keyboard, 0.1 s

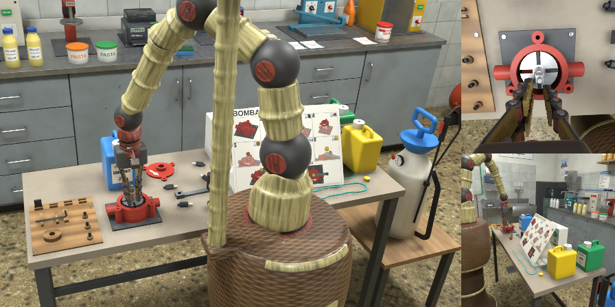R -252 924 1315, 1 100 0, 93 -1 37, 17. Base. Camera 1012, 3 50 87, 100 -6 0

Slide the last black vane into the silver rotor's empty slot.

> a16 r3 s1 e5 z2
